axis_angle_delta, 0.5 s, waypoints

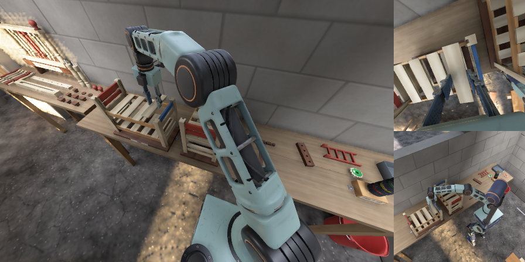R 400 546 273, -1 8 -100, -2 -100 -8, 43. Base. Camera -10 161 715, 57 21 -80, 35 -94 0

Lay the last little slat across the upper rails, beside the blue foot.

position: 0.0 0.2 -3.2; rotation: 0.85 -0.46 -0.25 0.1; gripper: 3.3
base: 0.0 0.0 0.0
